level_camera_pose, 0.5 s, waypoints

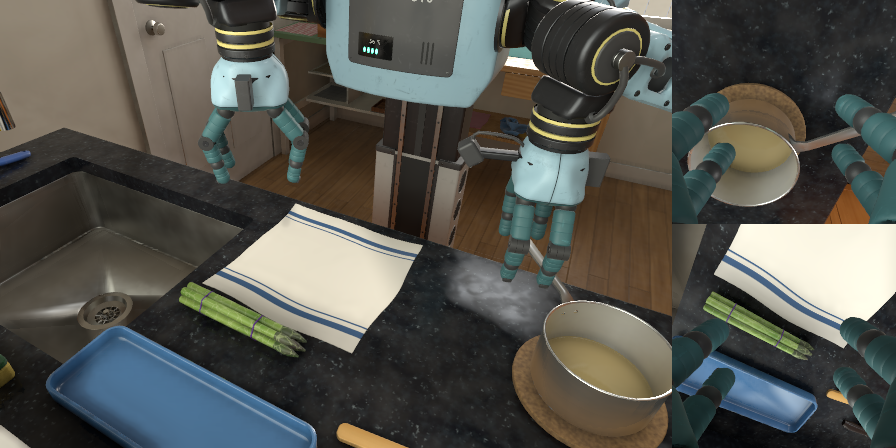R -93 267 498, 0 100 1, 100 0 3, 68, tips 19 -41 131, 19 42 131, -19 42 131, -19 -42 131. L 216 321 403, 1 100 1, 26 -1 97, 65, tips 19 39 131, 19 -42 132, -19 -42 132, -19 42 132. Base. Camera 485, 0 58 81, 100 -1 0
R477567375500600501600500503068t500500500i500500500m500500500r500500500 L554580351501600501526499597065t500500500i500500500m500500500r500500500 B500500500

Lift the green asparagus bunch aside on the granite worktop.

R471577363500600500589500547063t500502500i500498500m500498500r500502500 L535582349500600500600500504032t500483499i500516499m500516499r500484499
